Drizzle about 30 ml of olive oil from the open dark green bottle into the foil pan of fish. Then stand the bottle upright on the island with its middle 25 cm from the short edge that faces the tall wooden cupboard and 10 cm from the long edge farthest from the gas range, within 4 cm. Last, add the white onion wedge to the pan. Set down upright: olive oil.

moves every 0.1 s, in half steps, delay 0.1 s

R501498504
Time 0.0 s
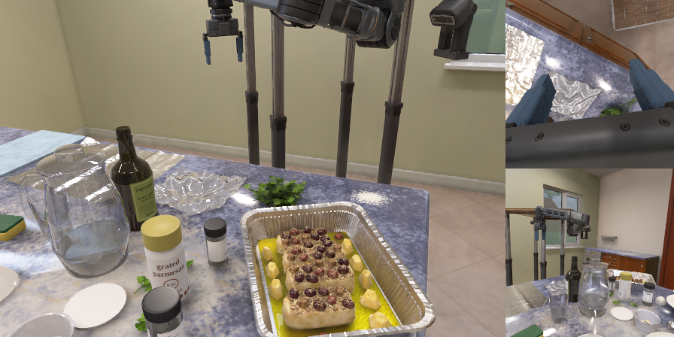C525 R473556562501600500597499525094e526508492

R500496494500496502500
R499496480501492504500
R498494459500486508500
R497492437501476512500
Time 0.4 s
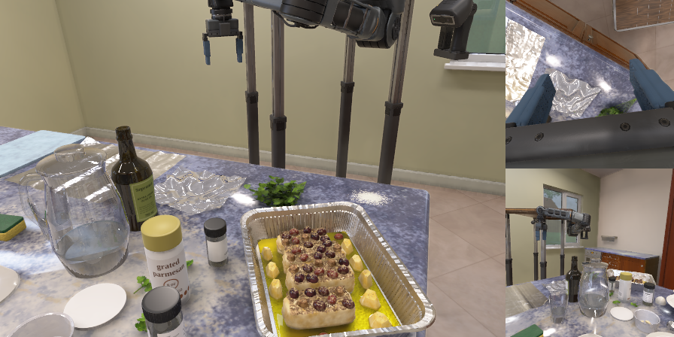C525 R473556557497600500595502531094e530508488

R495490421503470514500
R495492415504468516500
R494492411502468516500
R494490409502468516500
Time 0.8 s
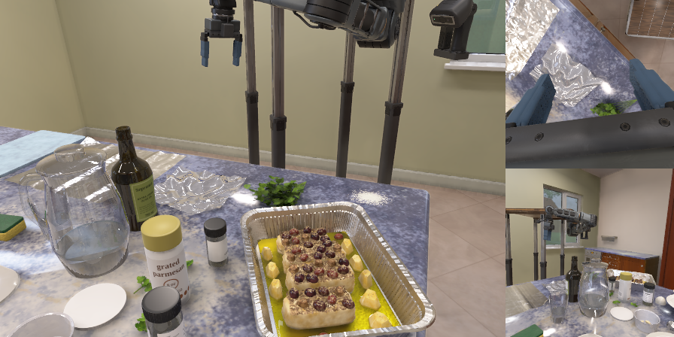C525 R471554538486599501584512553094e545509477

R494490409502468516500
R494490409502468516500e560514468
R494488409502466516500e559518471
R494490409502466516500
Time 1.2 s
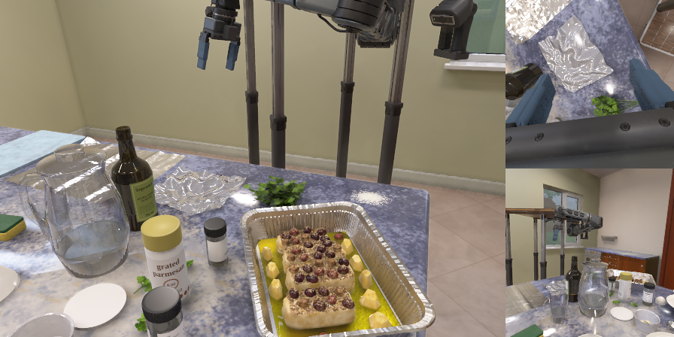C525 R469553517474597498566519573094e558511470

R496490408502466516500
R496490408502468518500
R494488409502468518500
R493488407502468516500
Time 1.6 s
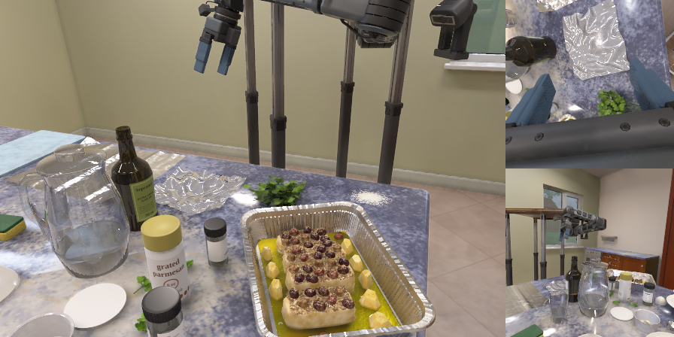C525 R468551496463593492542524587094e570514466

R496490408502468516500
R495490406502466516500
R496488408502466516500
R496488408502468516500
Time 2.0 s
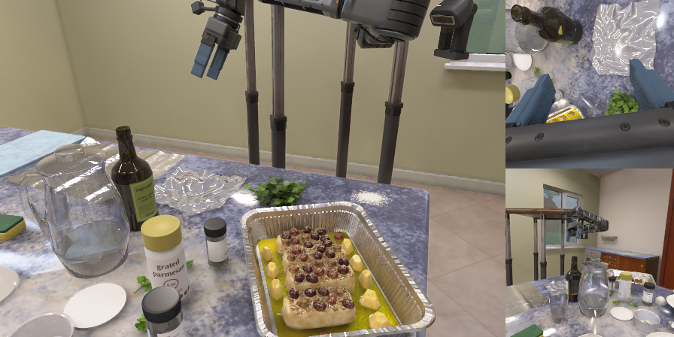C525 R466549474455588484516526595094e578516464

R495490406502468518500e519524493
R497490406502466518500
R497488406502466516500
R497486408502468516500
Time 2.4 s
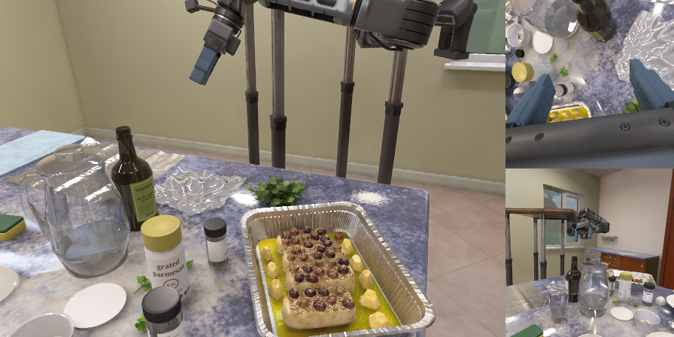C525 R465548453450582474488524596094e581520463

R496488408502468516500
R497490406502466516500
R497488408502466518500
R497488408502468518500
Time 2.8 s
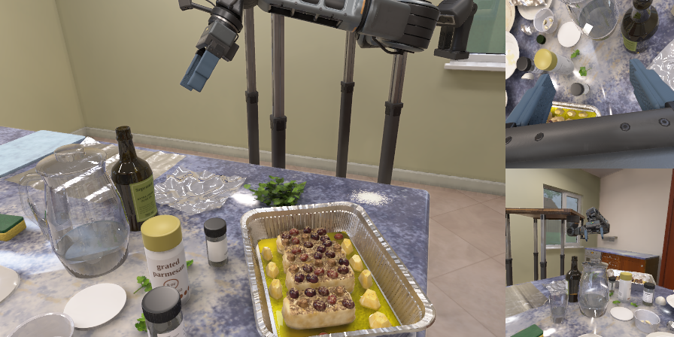C525 R464546431448577463461518590094e581522462

R497488408502468516500
R497488408502468516500
R499488407502466516500
R499486407502466516500
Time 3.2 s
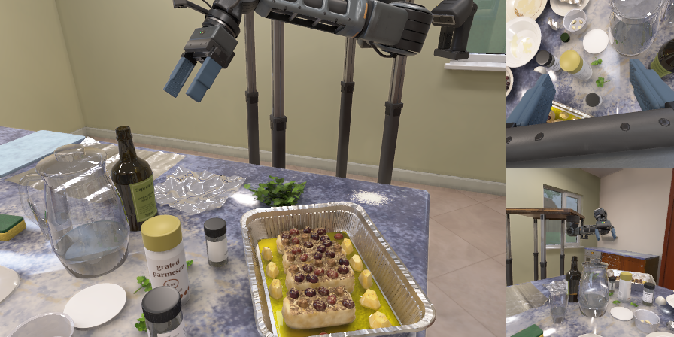C525 R464544410450572452438510578094e577523463

R497488414502470516500
R499490422500472515500
R500490442499478511500
R499490463500486508500
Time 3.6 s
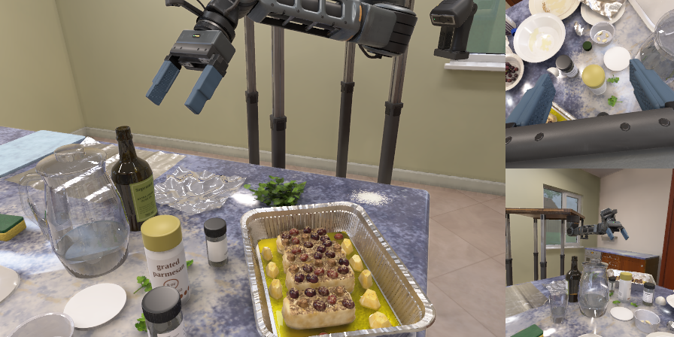C525 R463543392454568443423502564094e569523465

R499492480499492504500
hold
R500496502500498500500
hold
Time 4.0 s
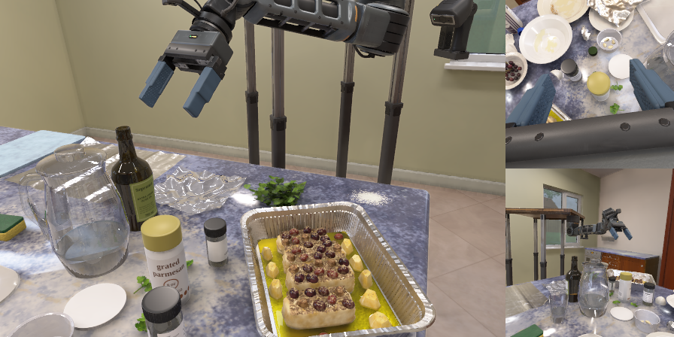C525 R463543389455567441420500560094e567523465

hold
R501498504
R501508504e500518500
R501522504e500532500
R500534502e500538500
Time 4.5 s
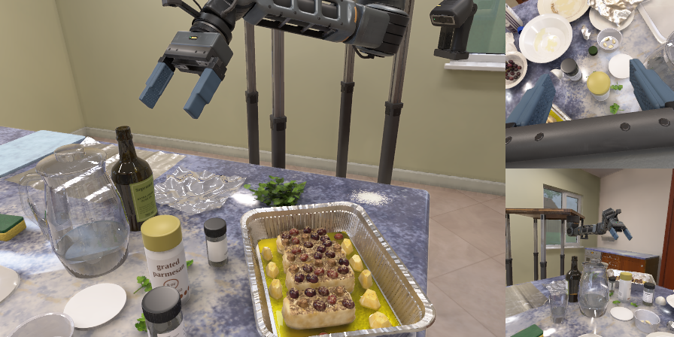C525 R463545389455567441420500560094e567527465

R500534502e502536500
R501524504e502526500
R501518504e502524501
R502528501e502532501
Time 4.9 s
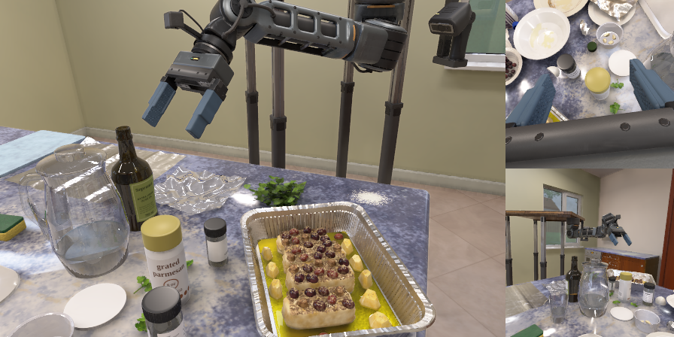C525 R463552389455567441420500560094e567533465

R502534501e500540500
R501528504e500534500
R499524504e500528502
R501532504e500538500
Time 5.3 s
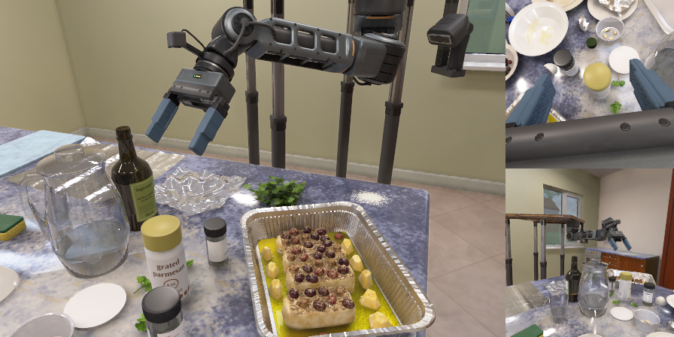C525 R463560389455567441420500560094e567541465

R502532501e500540500
R502524501e500532500
R501524504e500528500
R501528504e500532500
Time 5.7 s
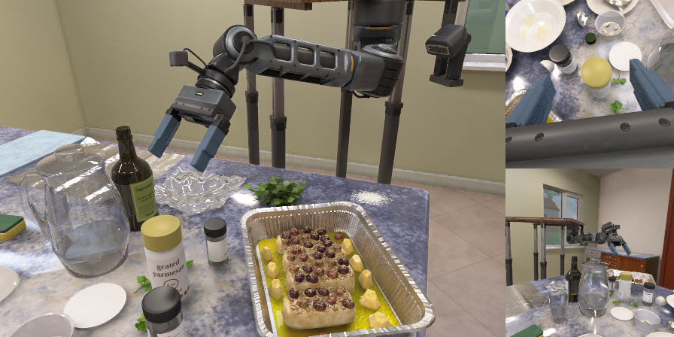C525 R463567389455567441420500560094e567549465

R500530502e500534502
R500532502e500538502
R501538504e500544500
R501538504e500542500
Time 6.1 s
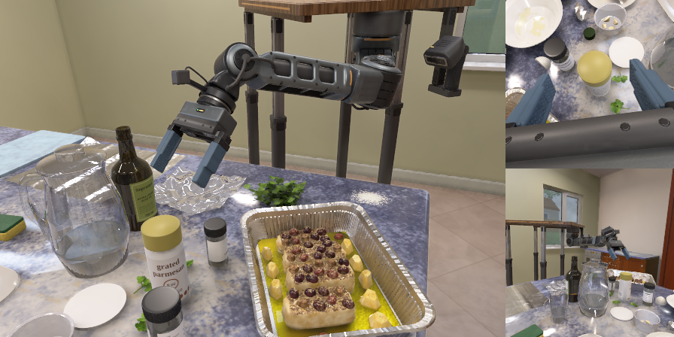C525 R463575389455567441420500560094e567557465

R500532502e500540502
R502522501e498534500
R500510502e499522502
R501500504e500506500
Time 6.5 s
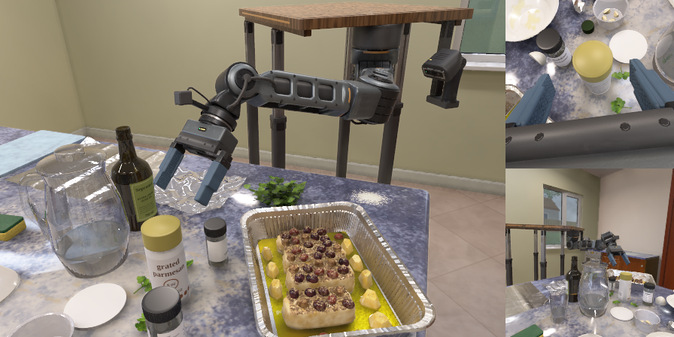C525 R463582389455567441420500560094e567564465

R501496504
hold
hold
hold
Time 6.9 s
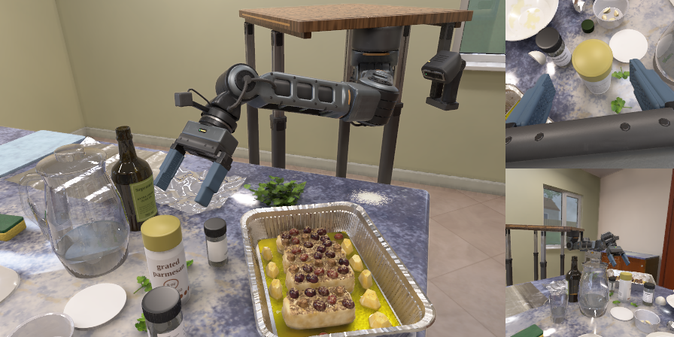C525 R463583389455567441420500560094e567564465

R495506497
R489518488
R481530480501500498500
R477536475
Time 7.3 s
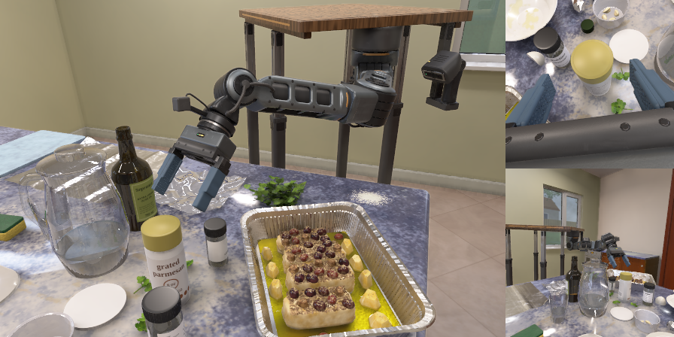C525 R461586387455567441420500560094e562565467

R478532477502500500500
R483526482502500500500
R486522485
R488518484
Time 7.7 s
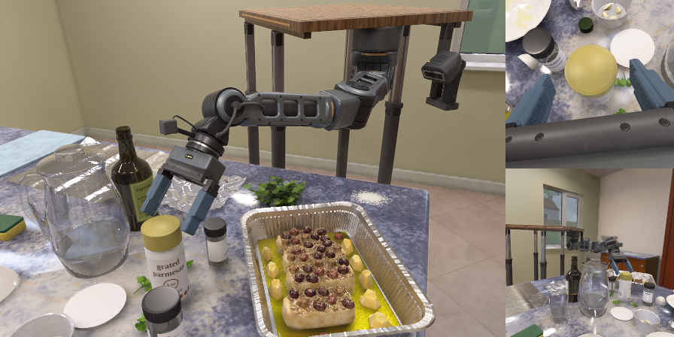C525 R457594382456569442420500561094e552567471

R488514486
R489512488
hold
hold
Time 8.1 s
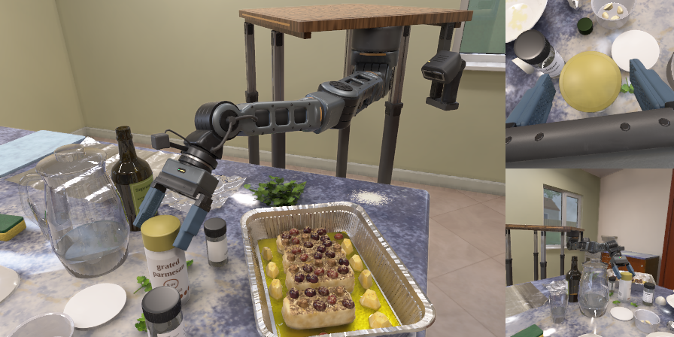C525 R454598379456569442420500561094e544567475

hold
hold
hold
R503494503
R503492505
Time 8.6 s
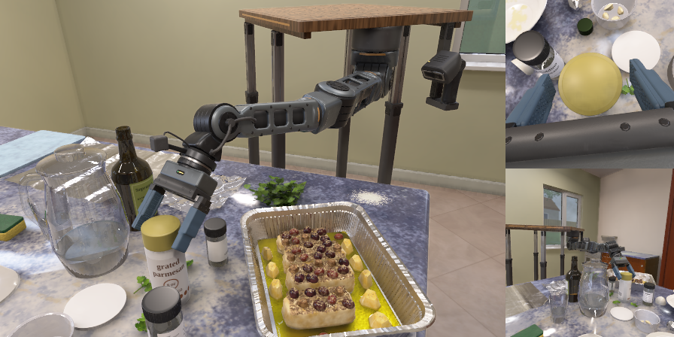C525 R454597379456569442420500561094e545567474

hold
R501494504
hold
hold
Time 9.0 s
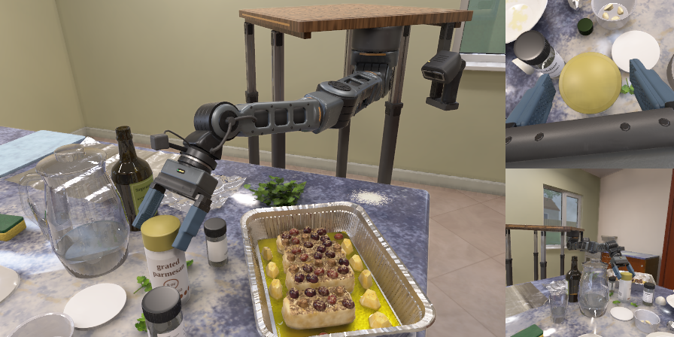C525 R454597379456569442420500560094e545567474

R500496502500500500495
hold
R501496504500500500495
hold
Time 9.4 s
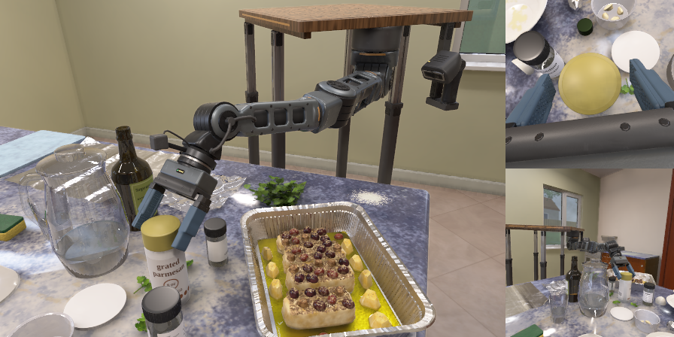C525 R454597379456569442420500561094e545567474

hold
R502496501500500500495
hold
R501494504500500500495
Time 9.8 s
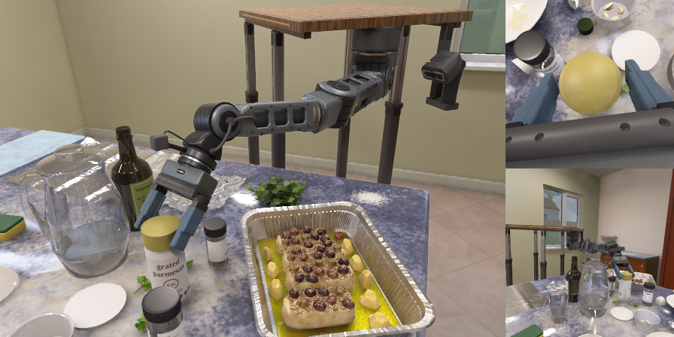C525 R454597379456569442420500560084e545567474

hold
R501494504498500500495
hold
R502496501500500500495
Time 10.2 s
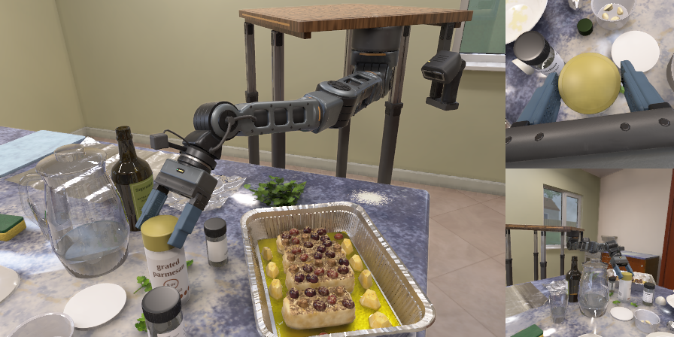C525 R454597379456569442420500560074e545567474

hold
R501496504500500500495
hold
R503496503500500500495
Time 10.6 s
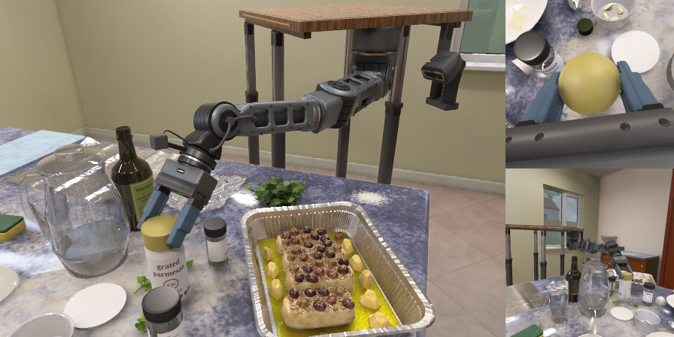C525 R454597379456569442420500561066e545567474

hold
R502496501500500500495
hold
hold
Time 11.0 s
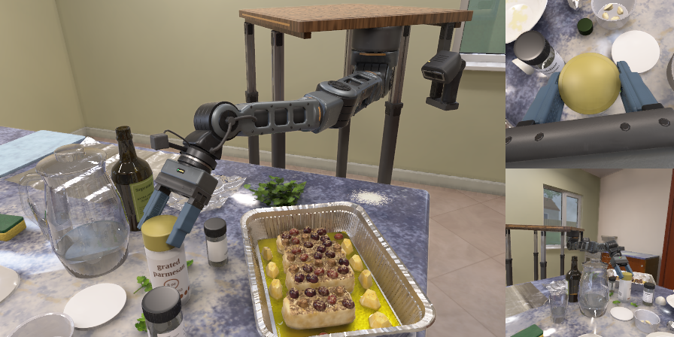C525 R454597379456569442420500561065e545567474

R500496502500500500504
hold
R505490505498500500500
R514478507497498503500
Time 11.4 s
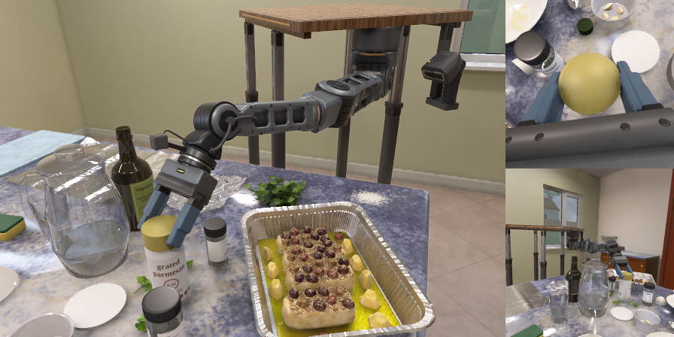C525 R454597379456569442420500560065e546567474

R532464504493494506500
R552458503486492510500
R571460503483488513500
R579464503481486515500
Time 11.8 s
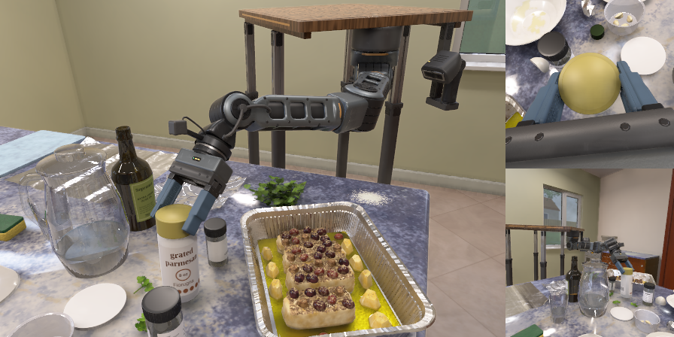C525 R465589379456560433416500555065e566568465

R578466499482484517500
R573468494482484517500
R561474489484482517500
R547480482486480518500
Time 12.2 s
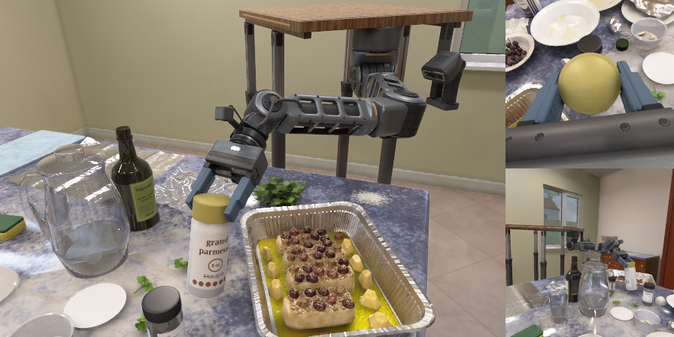C525 R480584378459545421410496544065e585572461

R537486476486480518500
R532488473486480518500
R529490474488478519500
R526490473490478519500
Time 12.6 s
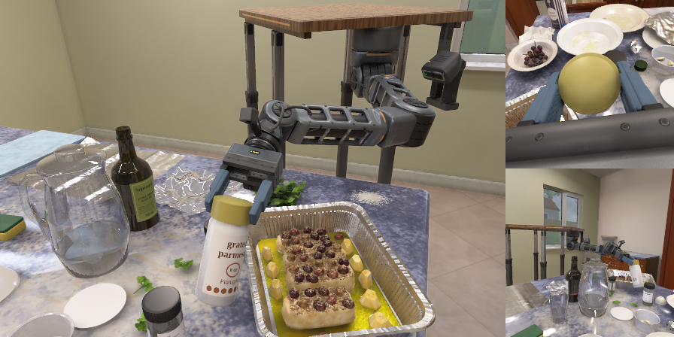C525 R488581371467531411406486530065e588577461

R524494473490480519500e493486498
R522494474488480519500
R522494474491480521500e490426500
R518498473493480522500e479420505
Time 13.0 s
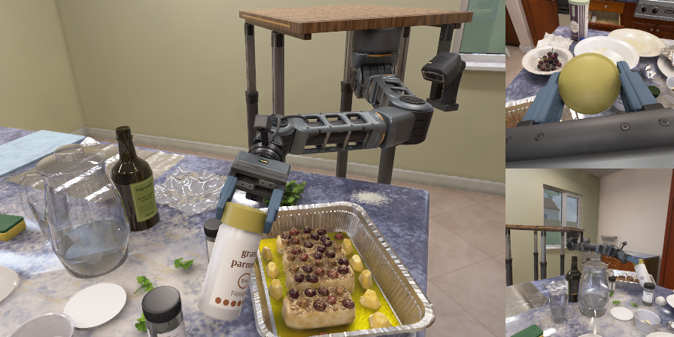C525 R493582365477520405405473517065e586570461

R517498471495482522500e466448504
R510506473498484523500e465476507
R504506474496486524500e458488506
R500508475496486524500e454502507
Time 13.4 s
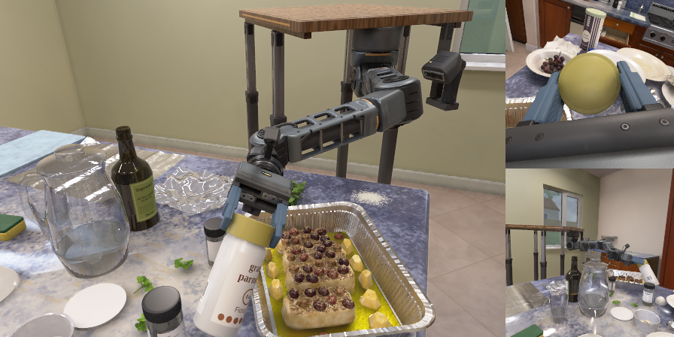C525 R495583358487513402410457506065e578562463

R498510476498488525500e452510506
R496512476500488525500e451516508
R496512476500488525500e451524510
R495512479498490525500e451528510
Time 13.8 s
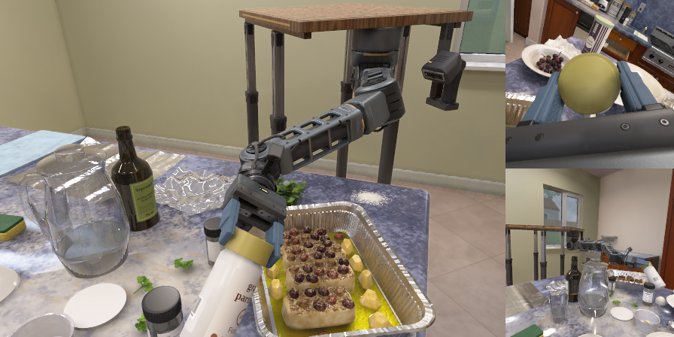C525 R494586352494511401419441498065e568565465

R497510480497490521500e450526513
R499506486500492515500e460520512
R499500494500496508500e475508508
hold
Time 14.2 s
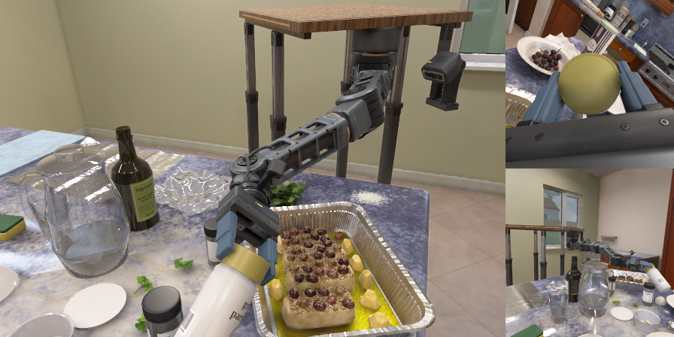C525 R493589348498510400427432495065e560569467

hold
hold
hold
hold
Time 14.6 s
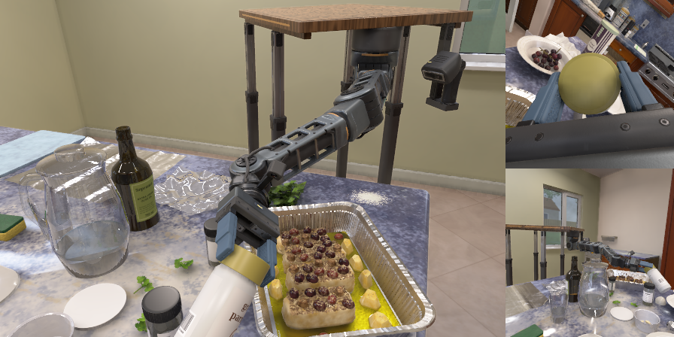C525 R493589348498510400427432495065e559569467

hold
hold
hold
R500506498499500502500
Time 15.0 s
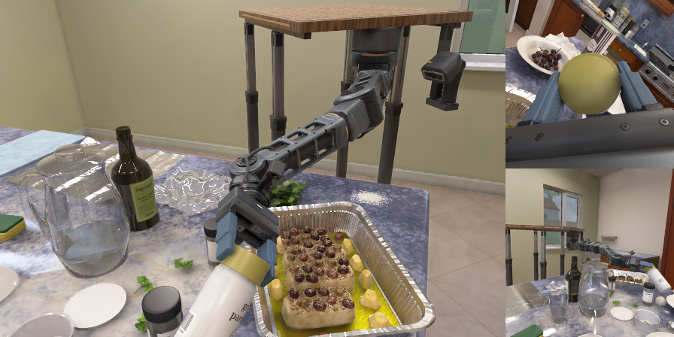C525 R493589348498510400427432495065e559569467

R497516495499500504500e477514508
R494522493499500504500e470516512
R496520493499500504500e468516512
R497520497499500504500e474514511
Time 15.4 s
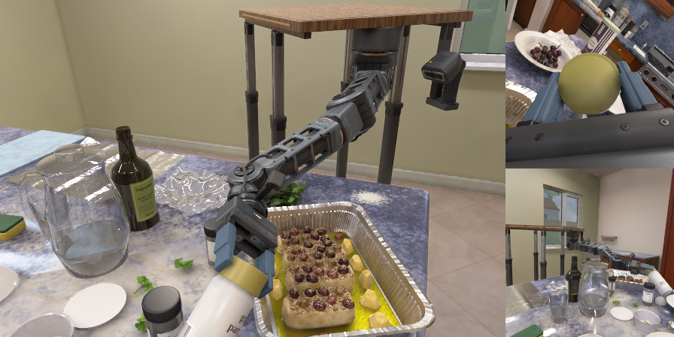C525 R492594346498509400429429495065e554572470

R500512500
R503508503500500500500
R503506505501500498500
R504504509502502491500
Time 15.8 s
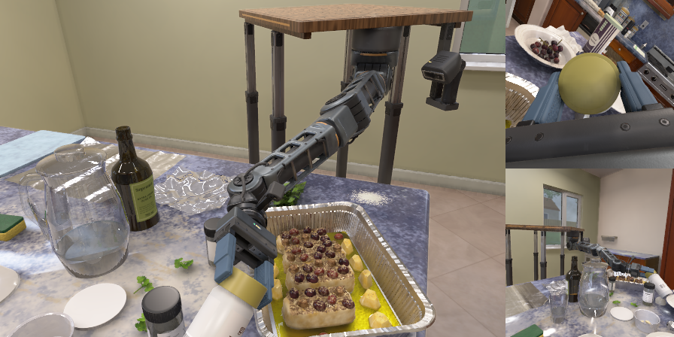C525 R492597346498509400430429495065e552574470

R507500513503504487500
R510496514503504487500
R505496513501504489500
hold
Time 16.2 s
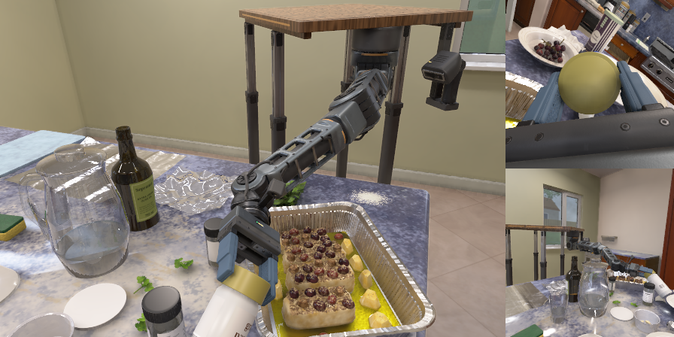C525 R493598348496510401424435497065e558570468

hold
hold
hold
hold
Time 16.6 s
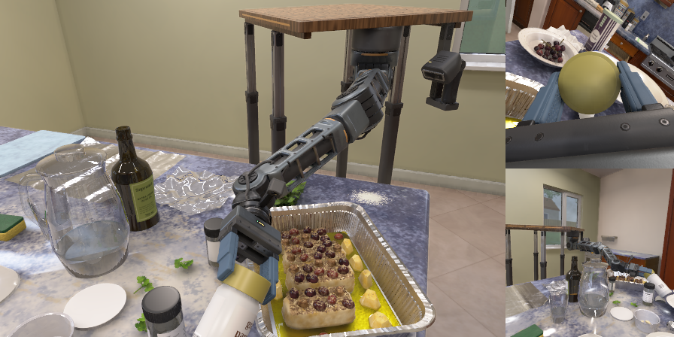C525 R493598348495510401424436497065e559570468

R503496503
hold
hold
hold
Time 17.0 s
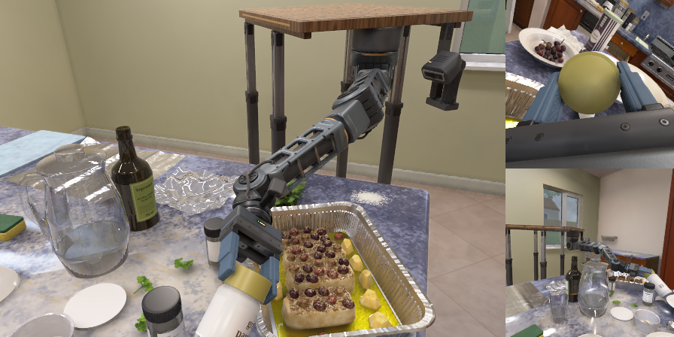C525 R493598348496510401423436497065e559569467

hold
R500496502502500500500
R503496503
R508496506
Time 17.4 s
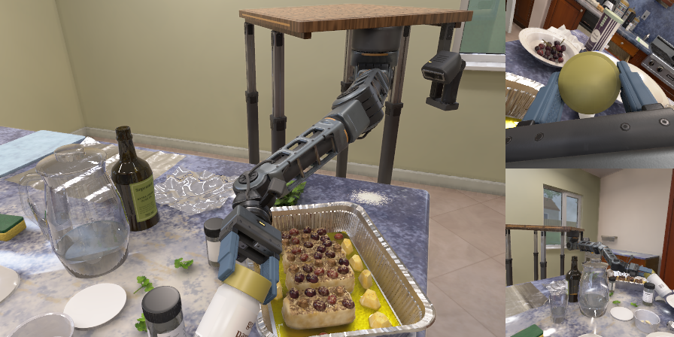C525 R494598348496510401423436497065e559569467

R512496507
R512496507
R512494507
R510488506
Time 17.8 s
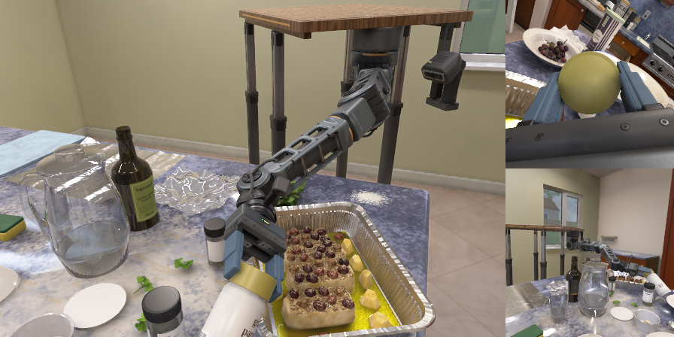C525 R496598349496511401423436496065e563567466

R505478503
R500472502
R500472500
R500474500
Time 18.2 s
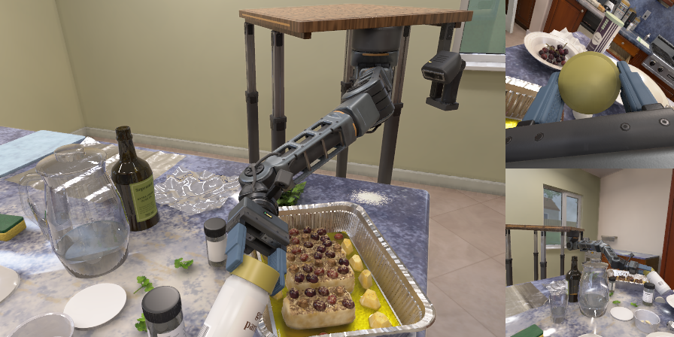C525 R496593349496511401423436496065e564565466

R500478500
hold
hold
hold
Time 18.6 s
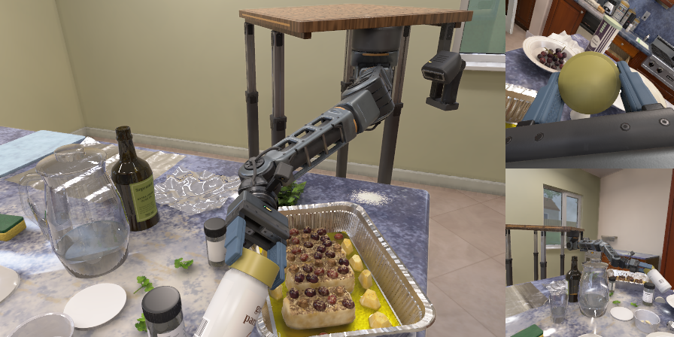C525 R496591349496511401423436496065e564564466

R493500498499498496500
R487504491496496493500
R483510490496494493500
R487510491497494495500
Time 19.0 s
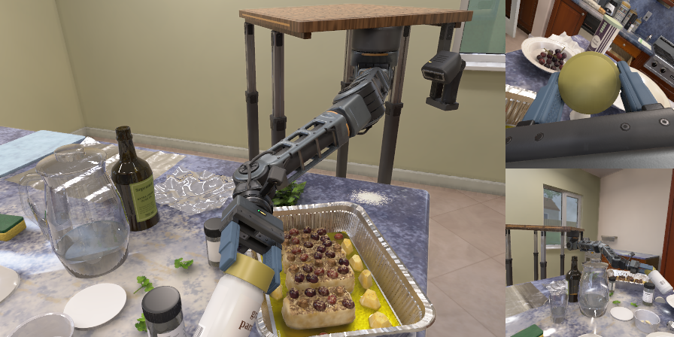C525 R494593347499510400421439495065e556569469

R491512498
R499510504500498498500
R504508509500500498500
R506504515
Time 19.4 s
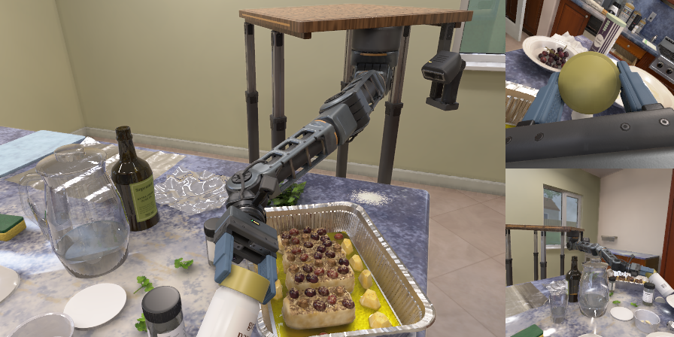C525 R493597347500509400420441494065e553573470

R507498519
R506494523
R506494523500500498500
R508494523
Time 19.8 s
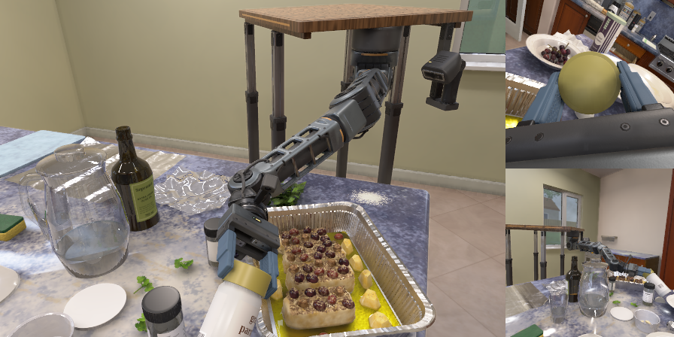C525 R494597351500509400419442495065e559568468

R506496523502502500500
R506496523e521476495
R508494523
R507494519500500498500
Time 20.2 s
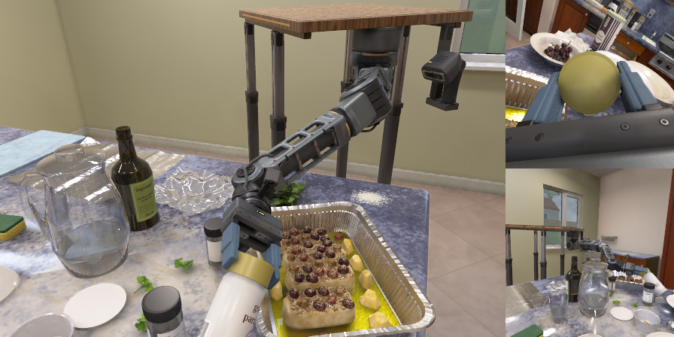C525 R495597356499510401419442495065e564563466

R503494512
hold
hold
hold
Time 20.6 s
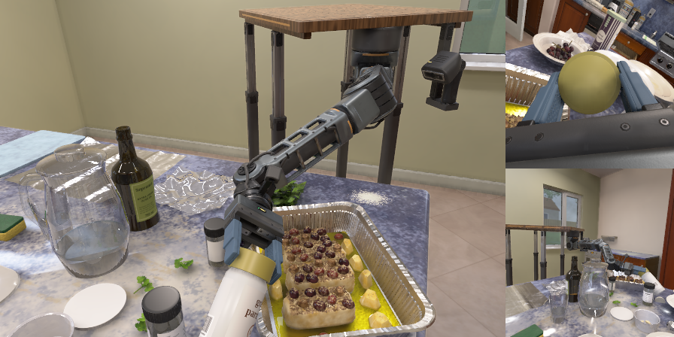C525 R496597357499510401418443495065e565562466

hold
R500488500499502494500
R498480499497504488500
R495472497496506483500
